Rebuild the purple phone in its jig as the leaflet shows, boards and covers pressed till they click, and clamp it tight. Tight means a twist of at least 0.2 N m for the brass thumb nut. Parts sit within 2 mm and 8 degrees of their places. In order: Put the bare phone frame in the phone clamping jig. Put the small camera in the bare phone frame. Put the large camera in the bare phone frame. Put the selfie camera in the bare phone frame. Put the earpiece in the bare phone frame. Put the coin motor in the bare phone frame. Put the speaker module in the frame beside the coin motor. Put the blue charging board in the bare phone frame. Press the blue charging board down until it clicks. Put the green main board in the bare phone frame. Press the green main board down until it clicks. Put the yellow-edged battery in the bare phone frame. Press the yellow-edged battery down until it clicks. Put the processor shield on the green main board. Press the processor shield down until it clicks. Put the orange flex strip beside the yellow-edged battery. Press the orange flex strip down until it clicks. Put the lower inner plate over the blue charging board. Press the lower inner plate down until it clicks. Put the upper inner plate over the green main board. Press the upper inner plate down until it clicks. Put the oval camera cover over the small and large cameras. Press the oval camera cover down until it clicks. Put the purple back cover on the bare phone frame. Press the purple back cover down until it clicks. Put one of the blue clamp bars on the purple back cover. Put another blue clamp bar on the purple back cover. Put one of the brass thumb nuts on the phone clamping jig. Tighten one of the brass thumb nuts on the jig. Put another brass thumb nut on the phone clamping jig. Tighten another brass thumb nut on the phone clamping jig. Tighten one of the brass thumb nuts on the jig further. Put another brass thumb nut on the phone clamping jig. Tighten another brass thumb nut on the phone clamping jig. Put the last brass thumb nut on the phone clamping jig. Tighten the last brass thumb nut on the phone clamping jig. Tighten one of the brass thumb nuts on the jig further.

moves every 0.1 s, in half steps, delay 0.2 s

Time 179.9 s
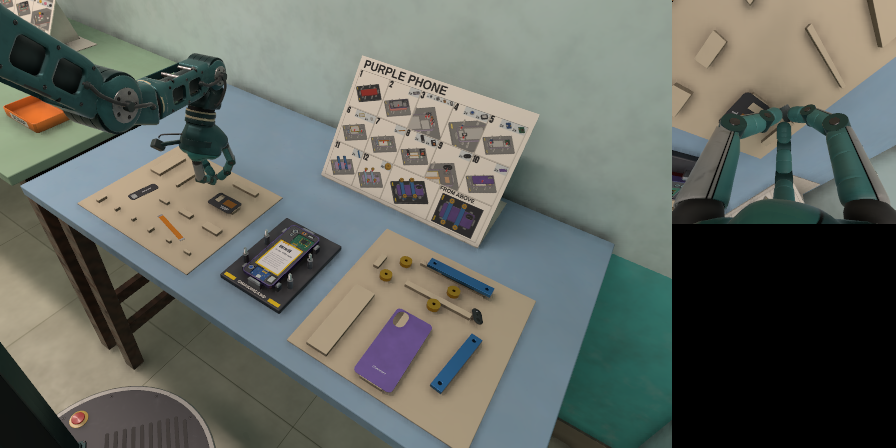C543 R446666467508597522518477596009t500488652i512507652m489507653e419590412

R569482463490438470500
R565478452486440475500
R558480435478440481500
R551482423472440490500
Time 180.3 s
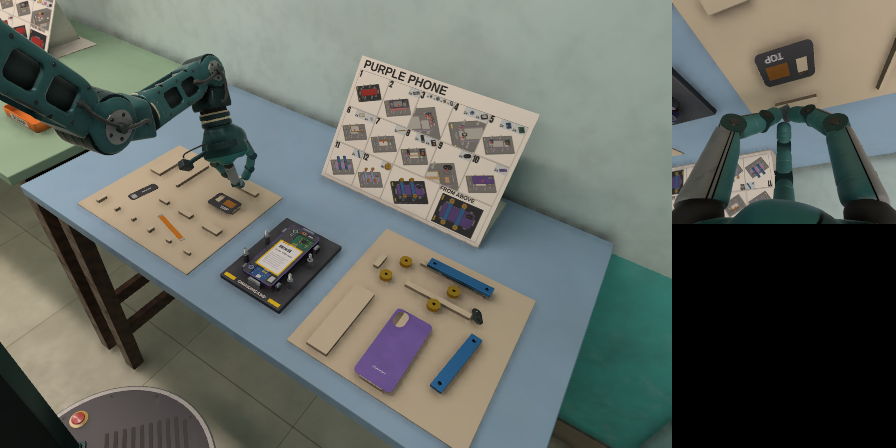C543 R461661459518596522470484594009t500488652i512507652m489507653e418596404

R541486414467440499500
R534490410465444507500
R535494412468442512500
R545496421473440515500
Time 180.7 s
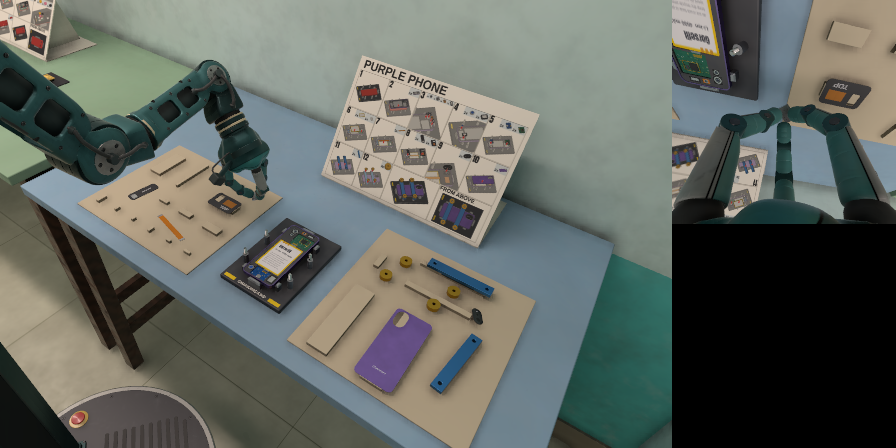C543 R470658442513599507433504574009t500488652i512507652m489507653e417601394

R567498438486436513500
R585500455497436510500
R593508466502442507500
R584516474503450505500
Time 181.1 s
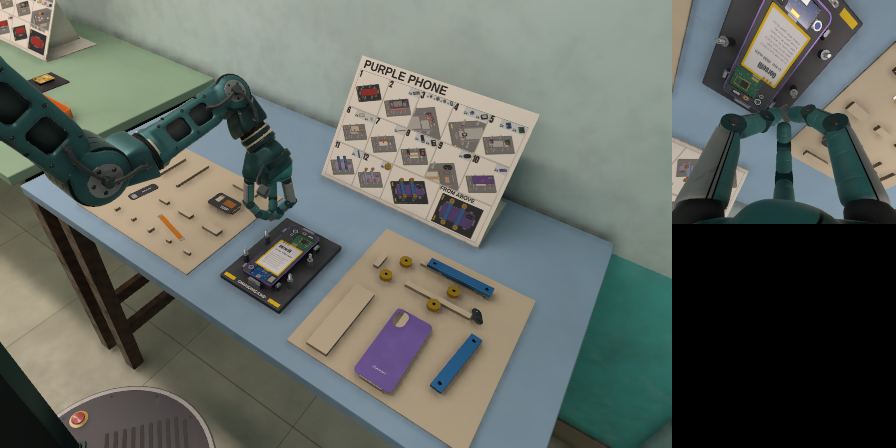C543 R484658428503600498407503537009t500488652i512507652m489507653e421603387

R559526483501464502500
R529530494502478501500
R508522500502488501500
R500508500i496498498m505497497
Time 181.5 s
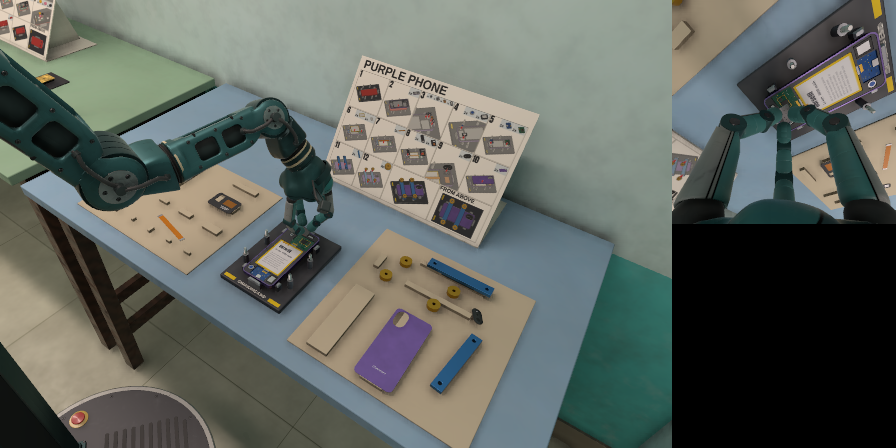C543 R497663424500600500401500510009t500488652i512507652m489507653e428602385

Rt500503499m504497498
hold
R500502500
R499508502
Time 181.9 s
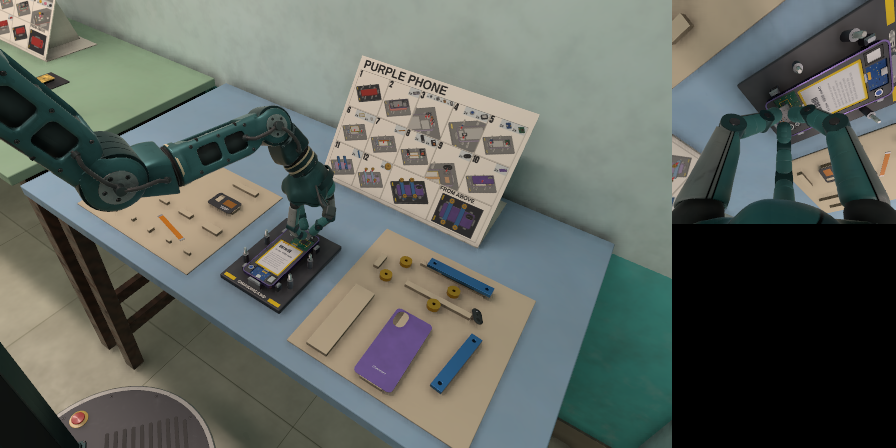C543 R497664424500600500400500508009t500488652i512507652m489507653e428602385

R497516503
R497520503
R498520501
R500516500
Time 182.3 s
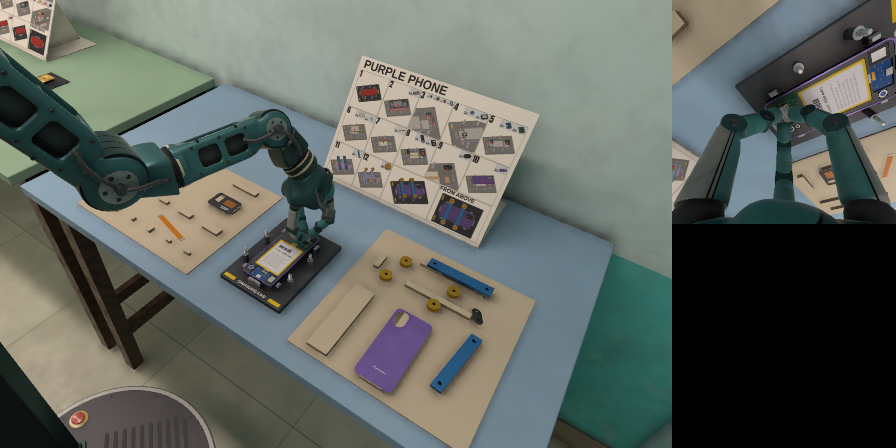C543 R496667425500600500400500508009t500488652i512507652m489507653e428602385

hold
R500502500t500501499i498499499m503498498
Rt500498500i500500499m499500500
Rt500495500i502501500m497502500
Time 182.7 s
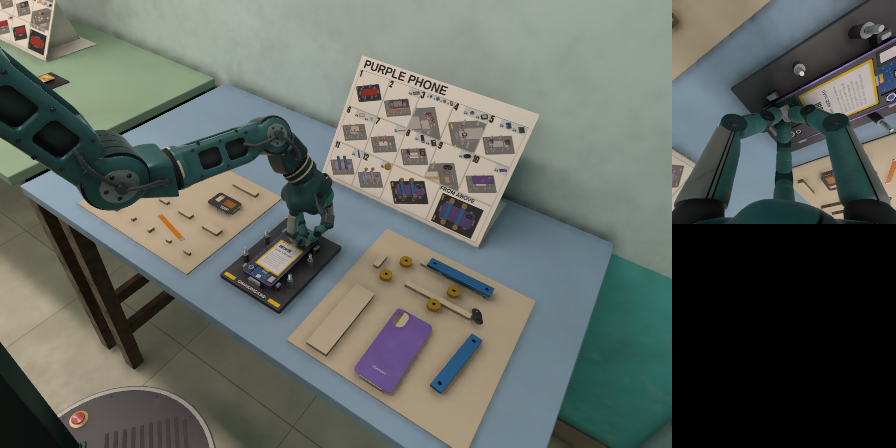C543 R496669425500600500400500508009t500488652i512507652m489507653e428601385

hold
Ri502501501
hold
hold
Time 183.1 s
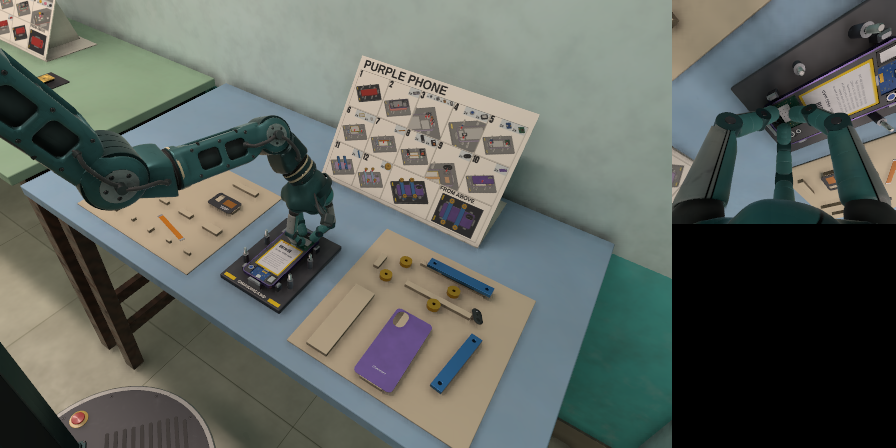C543 R496669425500600500400500508016t500483652i514508652m486508653e428601385

R500496500
R500492500t500503500i498499500m503498500
R499494498t500505500i496498500m505497500
R499498496t500505500
R497500495t500505500i496497500m505497500
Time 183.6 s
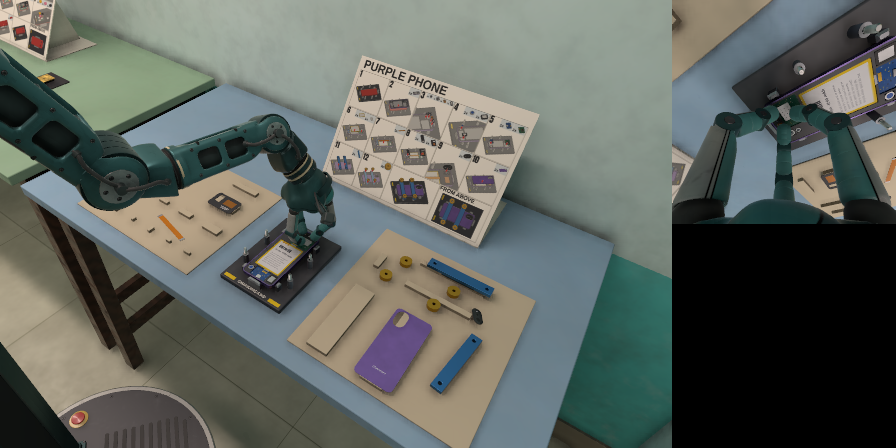C543 R496668425500600500400500508012t500486653i513508652m488507653e428602385

R497502495t500505500i496497500m505497500
R499506498t500505500i496497500m505497500
R501510498t500505500i495497500m504497500
R500510500t500503500i497498500m502499499
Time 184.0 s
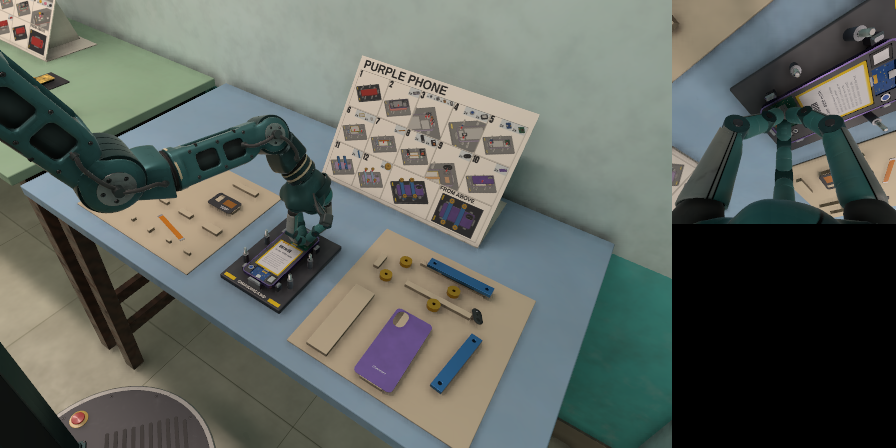C543 R496668424500600500400500508001t500492653i509505653m493504653e427602384

R500514500t500505497i494497496m507496496
R500518500t500507496i492495495m509495495
R500522500
hold
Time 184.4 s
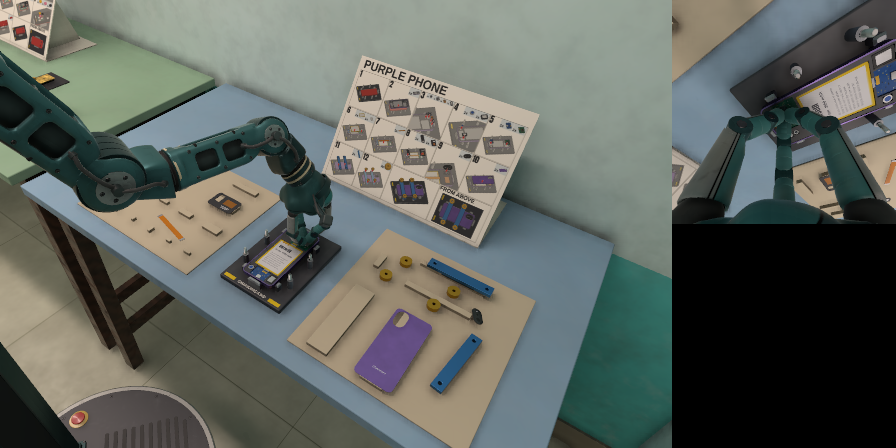C543 R496669424500600500400500508000t500493653i507504653m494504653e427602385

R501516498
R501506498t500504498i495497497m505497497
R501492498t500499499i500500499m500500499
R501476498t500496500i502501500m497502500
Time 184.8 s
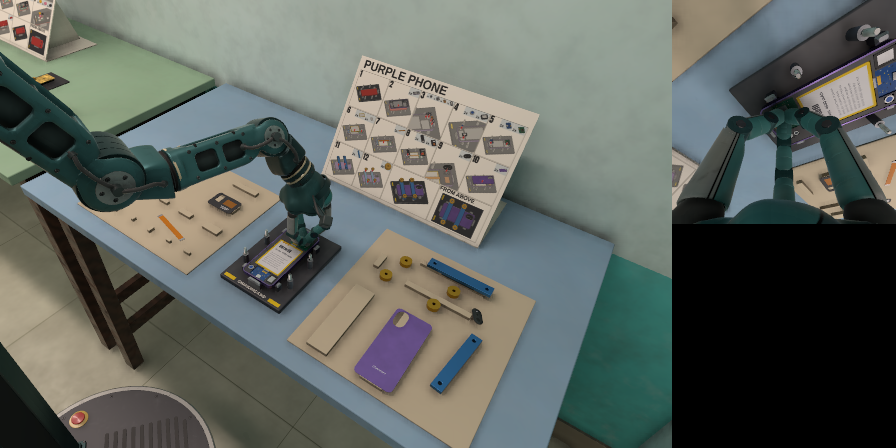C543 R496669424500600501400500508000t500493653i507504653m494504653e427602384

R500462500i502501500
R496472499i502501500
hold
hold
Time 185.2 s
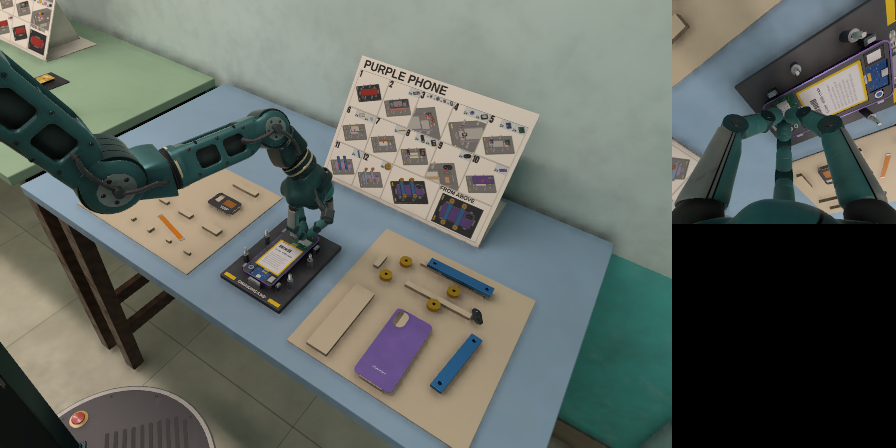C543 R496663424500600500400500508005t500489653i509505652m491505653e427602384

hold
hold
hold
R482486505t500497500i503501500m497502500
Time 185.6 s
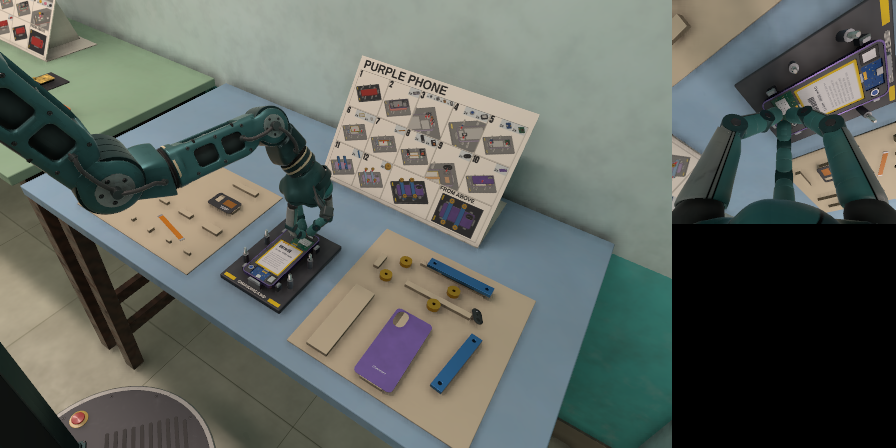C543 R496663424500600500400500508006t500489653i510506652m491505653e427602384

R457476511
R423480522500494500500
R396492531500490500500
R381498533500488500500
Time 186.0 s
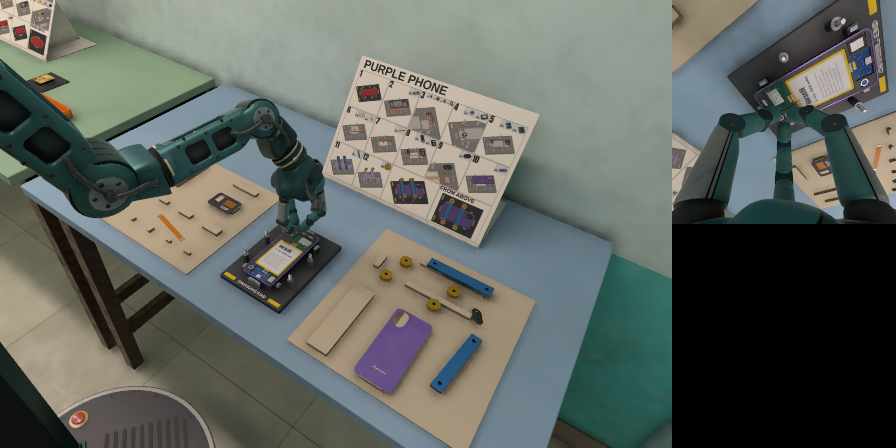C543 R487660426500600500400500507011t500486653i512507652m488507653e421605382

R379500532500488500500
R380502535499486502500
R382502535499486502500
R380500535499484502500
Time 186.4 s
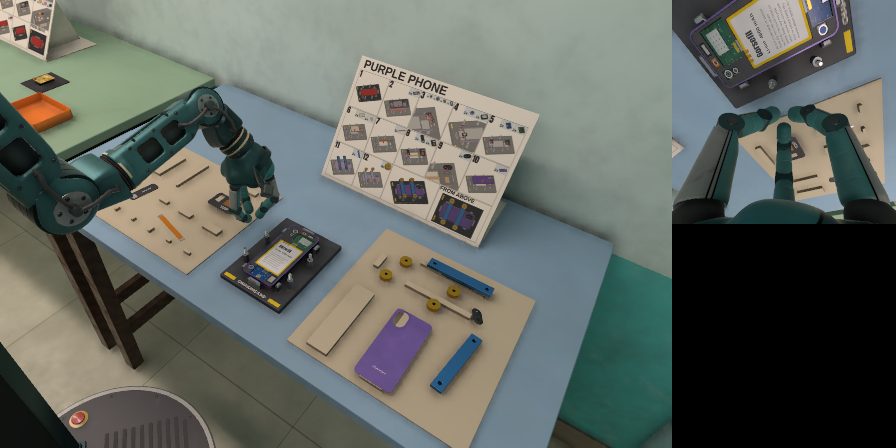C543 R462660433501600500400501498012t500486653i512507652m488507653e408609377

R380500535499484502500
R380502535499486502500
R383502534501488502500
R392504530501488502500
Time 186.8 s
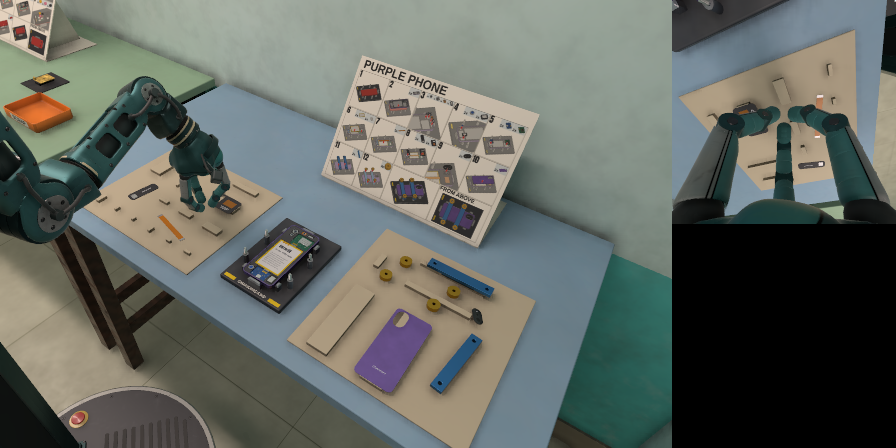C543 R437660440501600500401501487012t500486653i512507652m488507653e401610374

R408510526499490502500
R436518520
R463524513499498502500
R484518506
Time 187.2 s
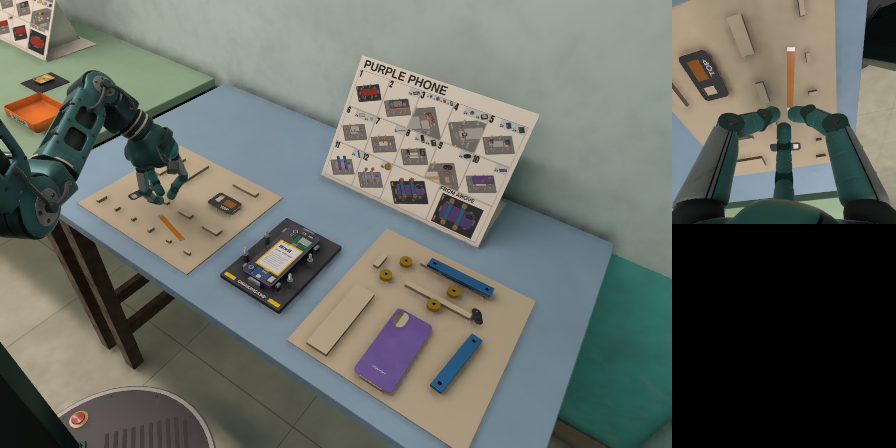C543 R418662444501600500402501480012t500486653i512507652m488507653e398610375

hold
hold
hold
R502534501
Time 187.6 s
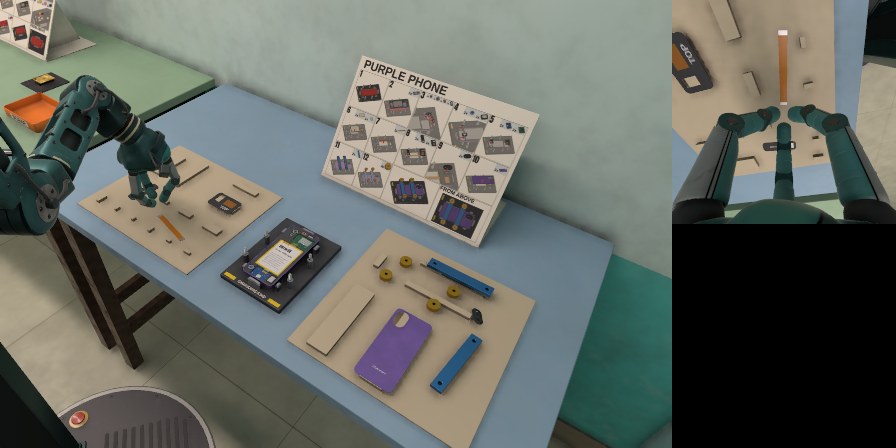C543 R415664445500600500402500480012t500486653i512507652m488507653e398609376

R502566501502498501500
R502560499
R502534499
R500516500
